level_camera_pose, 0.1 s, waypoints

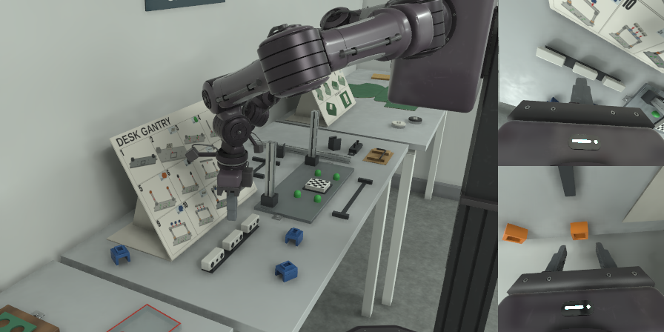R -103 566 1451, -62 73 30, -43 0 -90, 56. L -29 526 969, 1 100 0, 13 0 99, 0. Base. Camera 1399, 1 39 92, 100 -2 0
R474641613438573530457500410056 L493632492501600500513500599000 B500500500

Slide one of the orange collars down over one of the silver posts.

R474648613438573530457500410056 L493632492500600500513500599000
